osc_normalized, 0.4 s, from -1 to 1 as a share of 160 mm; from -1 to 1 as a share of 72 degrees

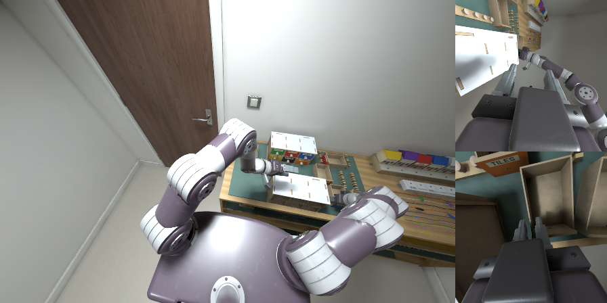R 440 -550 69, 34 1 -94, 1 -100 0, 21. L 421 -213 320, 20 -93 -31, -19 -34 92, 60. Base. Camera 15 11 968, 58 12 -81, 20 -98 0

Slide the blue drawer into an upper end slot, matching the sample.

[0.017, 0.004, -0.044, 0.000, 0.000, 0.000, 0.56, 0.000, 0.000, 0.000, 0.000, 0.000, 0.000, -0.27, 0.000, 0.000, 0.000]
